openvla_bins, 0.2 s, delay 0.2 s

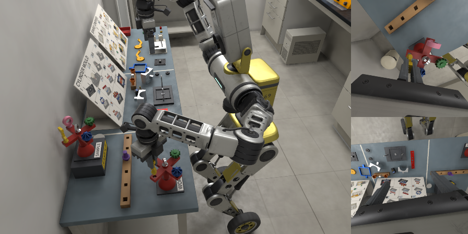R -110 -307 1168, 4 74 67, 26 64 -72, 110. L -77 153 923, 5 74 67, 64 -53 55, 8. Base. Camera 915, -4 -74 -67

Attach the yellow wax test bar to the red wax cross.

128 128 128 128 128 128 255 128 131 130 130 128 130 0 128 128 128
